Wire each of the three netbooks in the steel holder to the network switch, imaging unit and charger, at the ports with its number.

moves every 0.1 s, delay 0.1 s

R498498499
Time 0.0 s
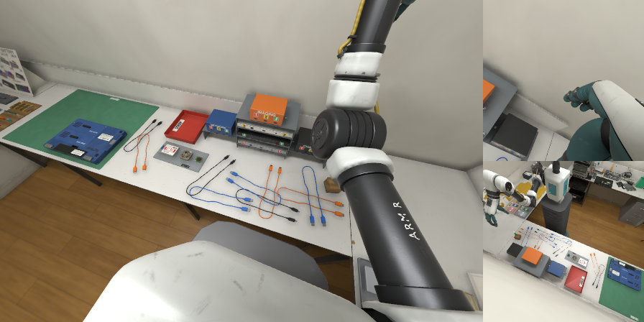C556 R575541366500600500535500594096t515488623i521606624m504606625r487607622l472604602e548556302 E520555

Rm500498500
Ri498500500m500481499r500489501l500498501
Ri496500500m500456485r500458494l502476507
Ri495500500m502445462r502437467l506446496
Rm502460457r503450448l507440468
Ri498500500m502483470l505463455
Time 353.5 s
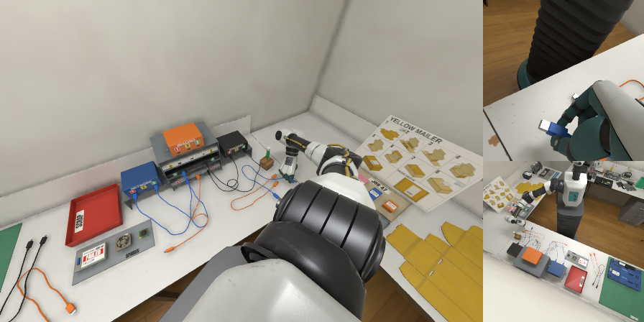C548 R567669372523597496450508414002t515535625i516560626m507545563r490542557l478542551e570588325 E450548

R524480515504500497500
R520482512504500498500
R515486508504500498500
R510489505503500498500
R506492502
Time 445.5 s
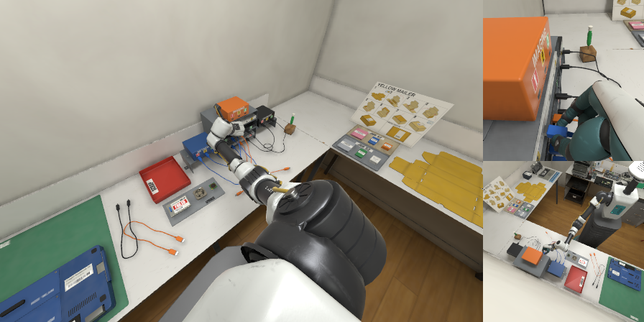C548 R488641433474578556591500542001t514536623i516559626m507545563r490543556l478542551e512611323 E450548

R490499505503503502500
R491499504503502502500t510537478i510456470
R492499503t510535480i511453469
hold
Rt511532482
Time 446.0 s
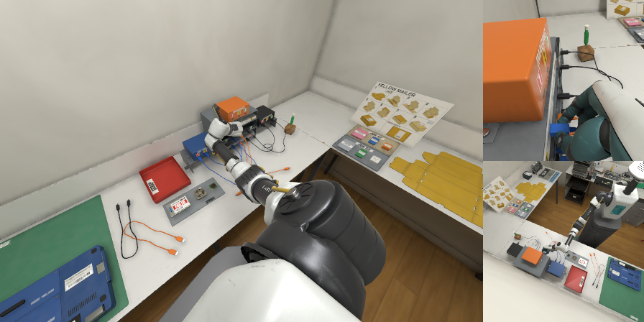C548 R487641435475576560593500538000t512541621i515564626m507545563r490543556l478542551e509610323 E450548

Rt512531483i512450468
R495498501
R496498502500497500500t511526487i509456476
R499498502497492499500t511522489i509459479m500500499
R501497502495488498500t511520491i508462482
R502497503494486497500t510519491i507464483
R502497501495489497500t510521491i507467485
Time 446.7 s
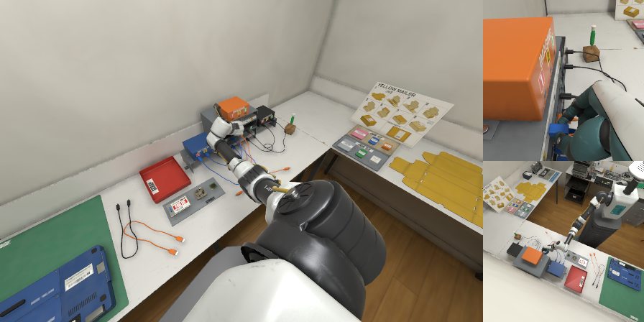C548 R488641435472579555589500546000t513539622i515562626m507545562r490543556l478542551e512611324 E450548

R502497498498494499500i506469486
R501498497i506471486
R500498497500499500500t507524490
hold
Rt506523491i505472487
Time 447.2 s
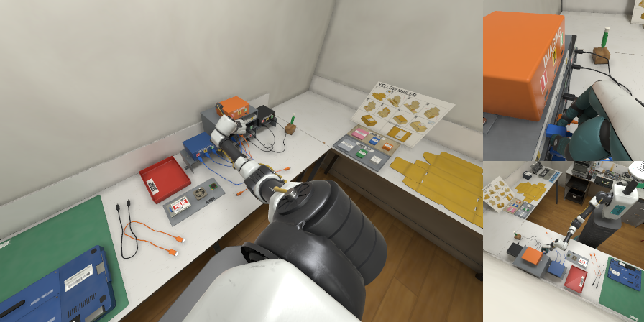C548 R489641434468581549584500555001t516535624i516559625m507545562r490543556l478542551e517611323 E450548

hold
Rt503512496i502486495
R499497499t499500500i499500500
R498497500t500498500i499502500
Rt500496500i499504500
R500497498t500491500i499508499m500500502r500499502l500499501
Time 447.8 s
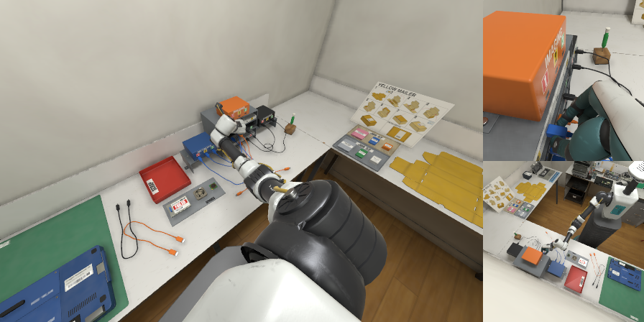C548 R489641434468582548584500555005t516533624i516562626m507545562r490543556l478542551e517611324 E450548

R502494495i499508499m500499507r500498505l500500503
R505488492t500495500i500505499m500499505r500499504l500499503
R507482489t500499500i500501500m500498505r501497504l501498506
R505480484500501500500t500504500i501496500m500500507r500499506l501498506
R499483475500504501500t500513498i501488498m500500504r500499503l501499503
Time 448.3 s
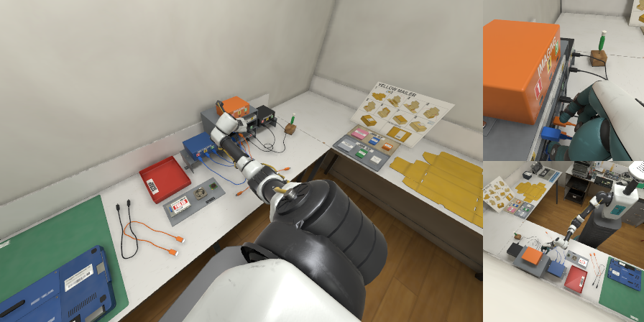C548 R490636431468581548584500555015t516526624i515569625m507543569r490540562l478540556e520612323 E450548

R490494466501506501500t499503500i500497500m500501504r500500503l500500502
R480511460501508500500t500510497i501490497m500501499r500500499l500500499
R475525456501510500500t499493501i499505501m499500502r500500502l500500501
R474531456501510500500t500493501
R478529461501508501500t500492502
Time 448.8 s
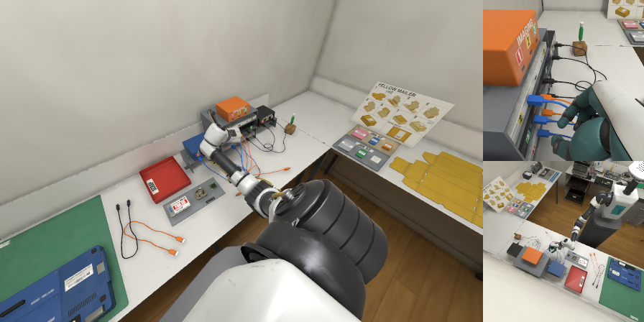C548 R483640413474581553590500543006t515532623i516562624m506543574r490540565l479539559e517620313 E450548

R483524467501507501500
R490514476501505500500
R495506488
R499500497
hold
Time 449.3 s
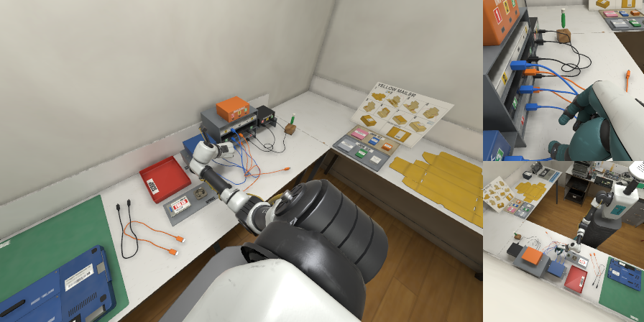C548 R477649402479580557594500535013t515527624i515566625m506543575r490540566l479539560e510625302 E450548

hold
B501502501
B504509502
B507518505
B512529508
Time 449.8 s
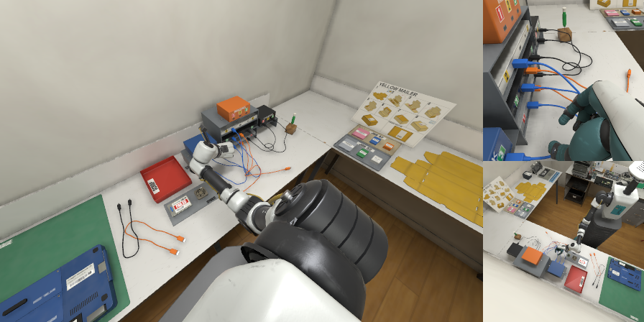C549 R476649402479580556594500535013t515527624i515566625m506543575r490540566l479539560e509625302 E450548

B516538511
B519547512
R498499499500500500500 B521554514
B524560516
B526563518
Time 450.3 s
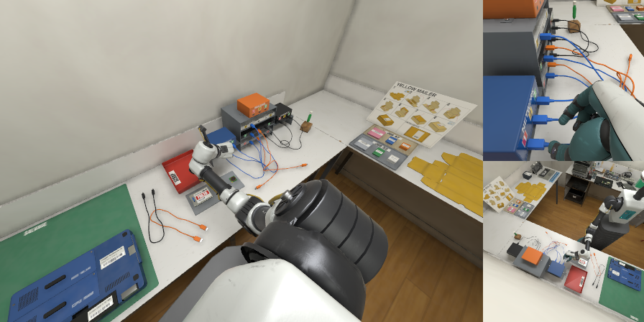C548 R476649401478580556594500535013t515527624i515566625m506543575r490540566l479539560e510625301 E450548

B526566518
B526566518
B526566518
B526564518
B524560517
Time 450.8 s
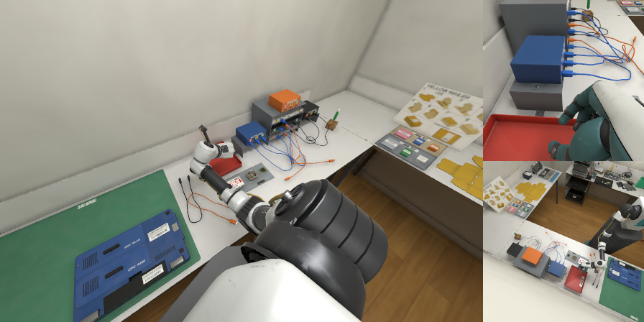C548 R477649402479580556594500535013t515527624i515566625m506543575r490540566l479539560e511625302 E450548

B522554515
B519548513
B516540511
B512531508
B509521506
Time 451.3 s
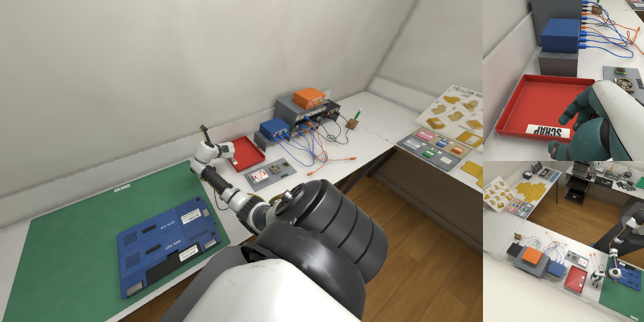C548 R478649402479580557594500535013t515527624i515566625m506543575r490540566l479539560e514625304 E450548

B504511503
hold
hold
hold
hold
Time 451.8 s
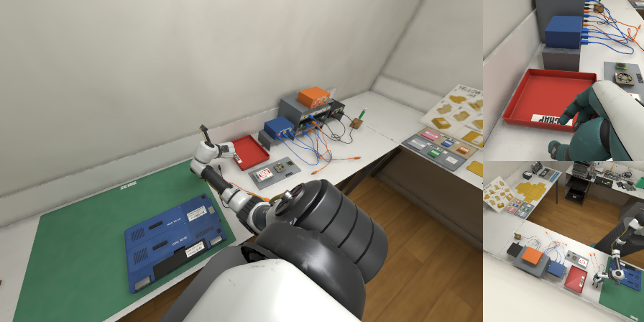C548 R478649402478580556594501535013t515527624i515566625m506543575r490540566l479539560e511625302 E450548

hold
hold
hold
hold
hold
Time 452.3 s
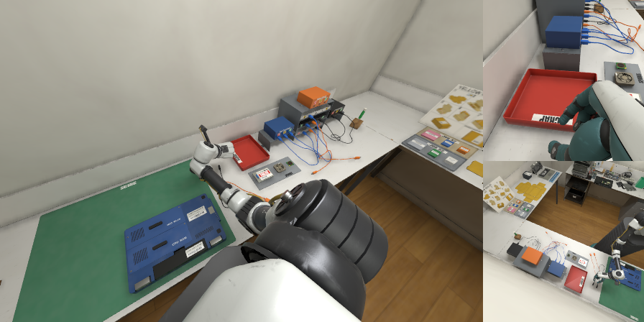C548 R477649402478580556594500535013t515527624i515566625m506543575r490540566l479539560e511625302 E450548

hold
R498505495
R496513491501501500500
R493524484501502500500
R491530480502502500500
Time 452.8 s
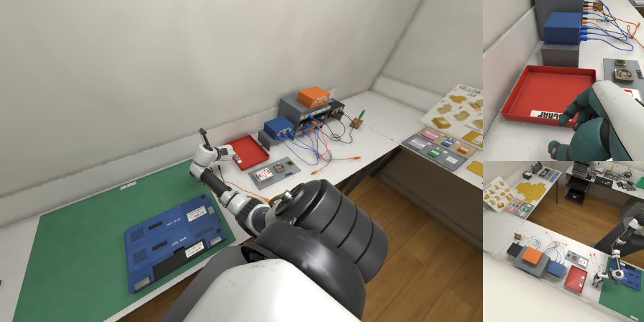C548 R476653400479579557594500534013t515527624i515566625m506543575r490540566l479539560e510626300 E450548

R489535477501502500500
R491534477501502501500
R493528481501502501500
R495523486
R496516492501501500500
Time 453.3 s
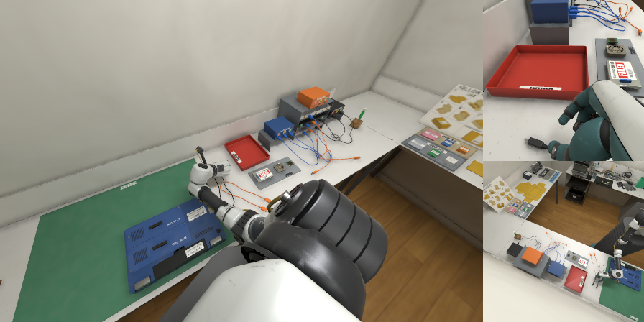C548 R472670390481578559595500531013t515527624i515566625m506543575r490540566l479539560e507629292 E450548

R498511497
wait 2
R500498499
hold
R500499500
R498504507
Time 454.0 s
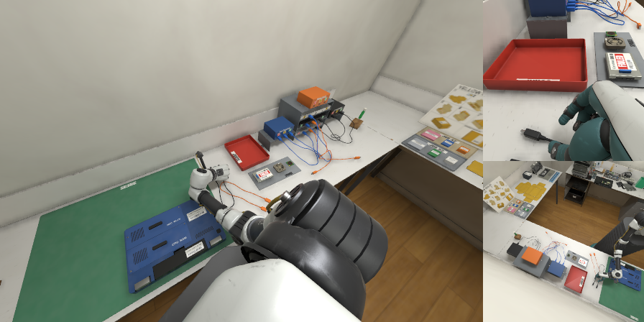C548 R471674389481578560595500530013t515527624i515566625m506543575r490540566l479539560e505629291 E450548

R495509515500501500500
R493511520
R493511520500501500500
R495511515
R497510510
